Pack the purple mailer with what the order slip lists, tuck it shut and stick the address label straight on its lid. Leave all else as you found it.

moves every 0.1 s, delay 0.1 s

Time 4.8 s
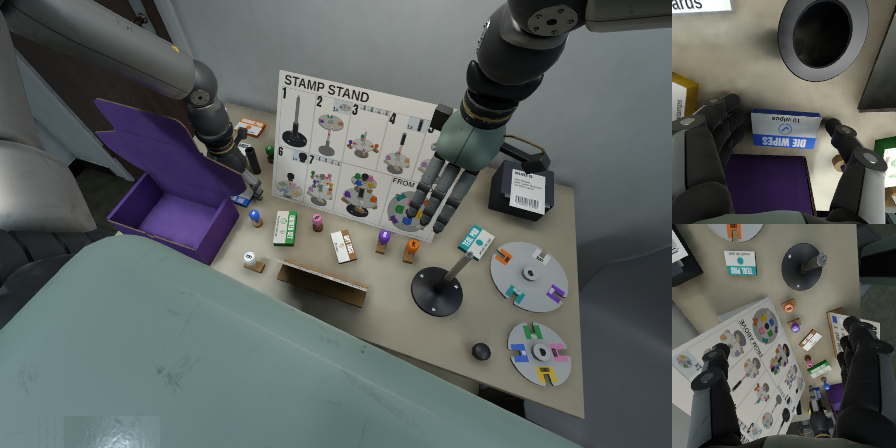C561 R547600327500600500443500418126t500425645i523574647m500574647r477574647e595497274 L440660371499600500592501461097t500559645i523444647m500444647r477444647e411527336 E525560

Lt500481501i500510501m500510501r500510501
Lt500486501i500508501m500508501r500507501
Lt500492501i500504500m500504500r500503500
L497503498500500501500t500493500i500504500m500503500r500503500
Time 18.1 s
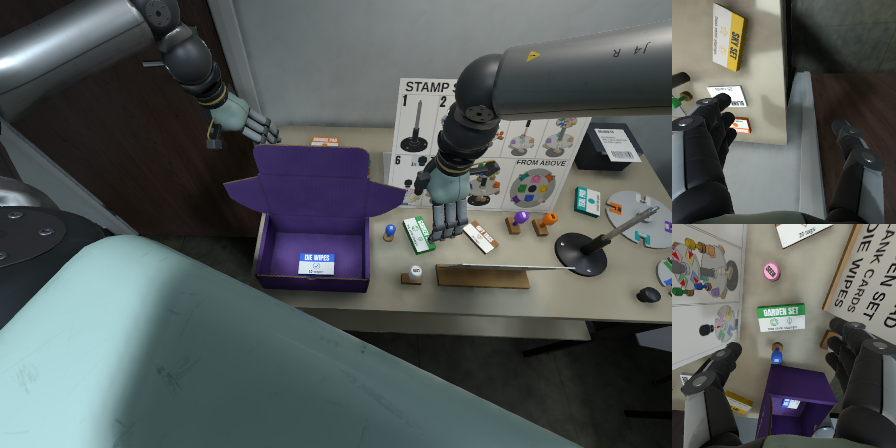C561 R552635336501600498527498404102t500439646i523559647m500559647r477559647e590519288 L452629380516598513402514515116t500568645i523433646m500434647r477434647e389559320 E525560

Ri500501500m500501500r500501500 L530503522497497503500e539494533
L542506531496497504500e556491541
L550506536496496505500e569486542
L553505537496496505500e578482536
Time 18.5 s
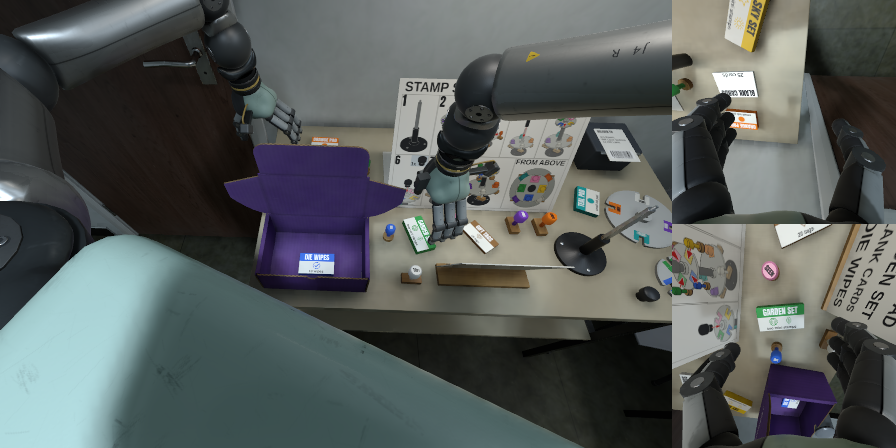C561 R552635337501600498527498404105t500438645i523561647m500561647r477561647e590519288 L465631391511599508401510511116t500568645i523433646m500434647r477434647e407556335 E525560

L548505533496496505500e582481527
L542505530497496504500e584484520
L533503524498497503500e577490510
L524501518499498502500e566497503
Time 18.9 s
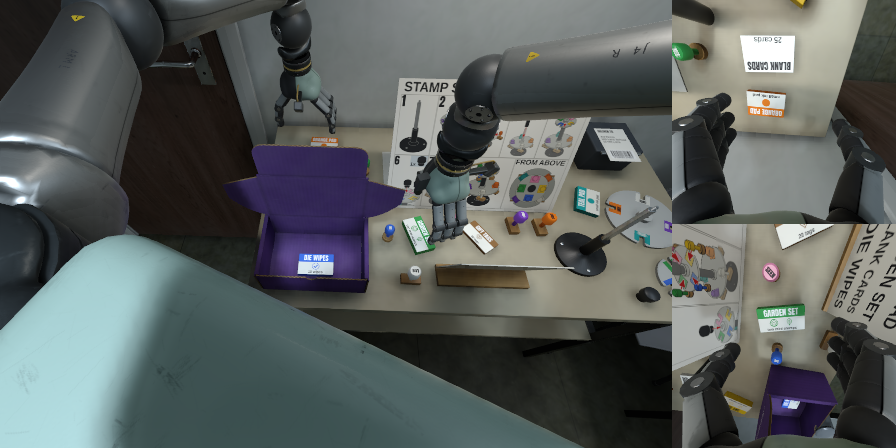C561 R551635336501600498527498404105t500438645i523560647m500560647r477560647e589519288 L485635406504600501400504504116t500568645i523433646m500434647r477434647e440548347 E525560

L515500510e546501500
Le522503499
Re501504500 L500500498
Le505503501
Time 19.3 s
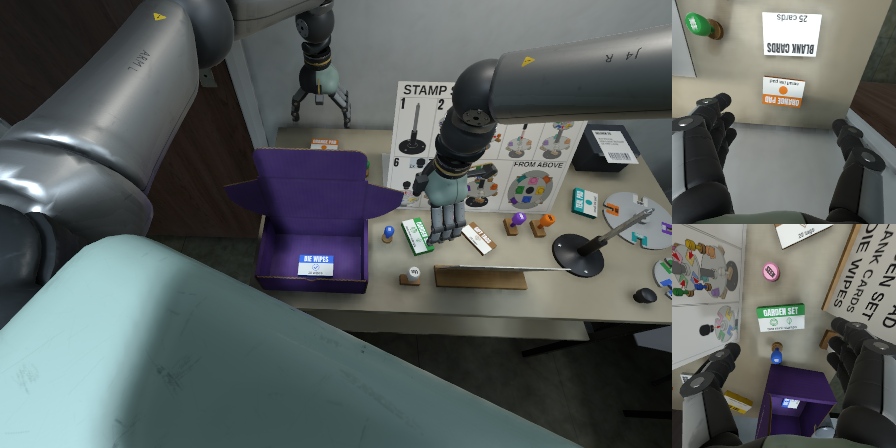C561 R551638336501600498527498404105t500438645i523560647m500560647r477561647e589520289 L493637412502600500400502502116t500568645i523433646m500434647r477434647e458549348 E525560

hold
hold
hold
hold
